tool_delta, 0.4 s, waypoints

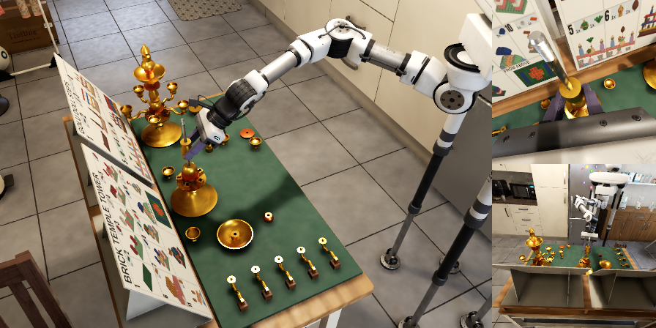R -173 832 887, -68 70 -19, -28 0 96, 34. Base. Camera 1058, -1 71 71, 100 1 0

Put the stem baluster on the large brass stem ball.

R475500525500500500466 B500500500
